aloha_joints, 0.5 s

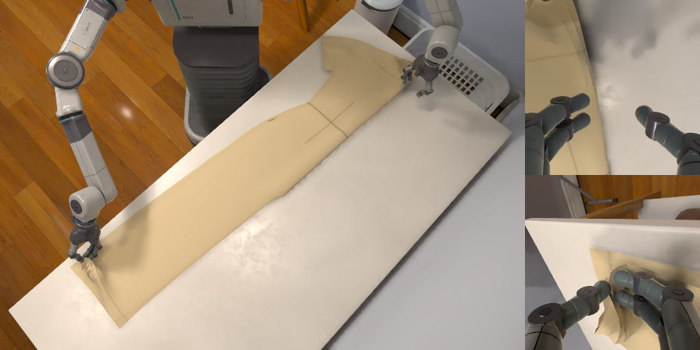R joints 94 30 -121 53 59 -37 -80, 880 -407 36, 62 -25 -74, -48 62 -61, 3, tips 0 -10 143, 12 9 144, -12 10 145. L joints 2 141 -66 101 -10 40 -32, 296 707 140, 0 0 -100, 85 53 0, 47, tips 0 33 146, 12 -31 146, -12 -31 147. Torso joints 199. Camera 1018 182 1351, -31 0 -95, 0 100 0
[0.037, 2.462, -1.152, 1.758, -0.176, 0.706, -0.551, 0.37, 0.000, 0.033, 0.146, 0.012, -0.031, 0.146, -0.012, -0.031, 0.147, 1.647, 0.515, -2.110, 0.923, 1.025, -0.643, -1.398, 0.02, 0.000, -0.010, 0.143, 0.012, 0.009, 0.144, -0.012, 0.010, 0.145, 0.199]

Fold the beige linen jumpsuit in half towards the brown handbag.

[0.138, 2.540, -1.200, 1.783, -0.169, 0.768, -0.583, 0.38, 0.000, 0.033, 0.146, 0.012, -0.032, 0.146, -0.012, -0.031, 0.147, 1.770, 0.612, -2.092, 1.097, 0.978, -0.720, -1.371, 0.00, 0.000, 0.005, 0.135, 0.012, -0.002, 0.140, -0.012, -0.001, 0.140, 0.169]
